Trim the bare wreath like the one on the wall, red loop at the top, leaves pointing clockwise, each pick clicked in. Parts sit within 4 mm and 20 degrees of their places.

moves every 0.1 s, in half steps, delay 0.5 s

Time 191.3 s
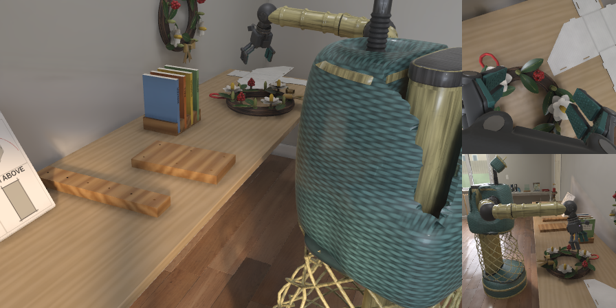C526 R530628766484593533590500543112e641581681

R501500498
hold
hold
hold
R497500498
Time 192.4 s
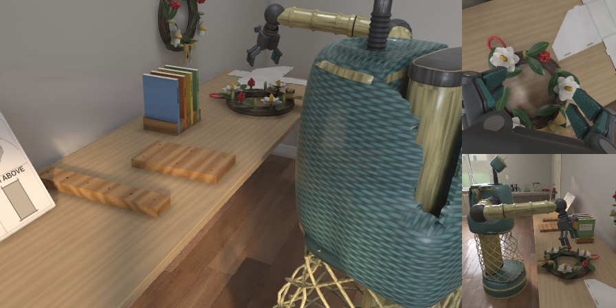C526 R534628755484593532590501543112e650582679

hold
hold
hold
hold
hold
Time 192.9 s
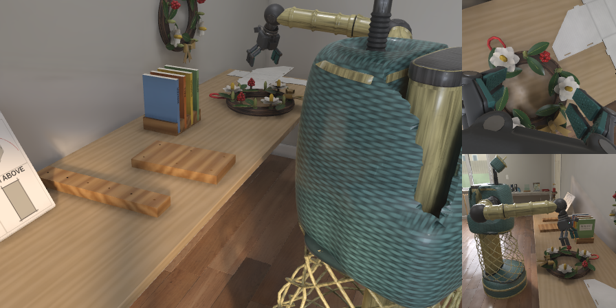C526 R534628755484593532590501543112e650582679

hold
hold
hold
hold
hold
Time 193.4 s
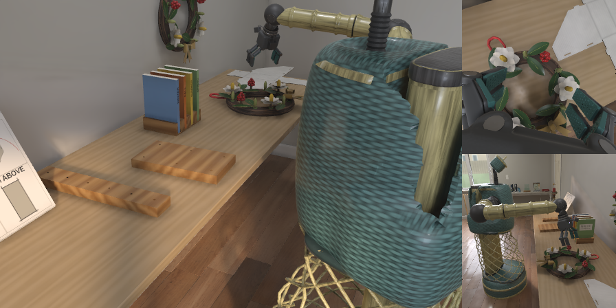C526 R534628755484593532590501543112e650582679

done
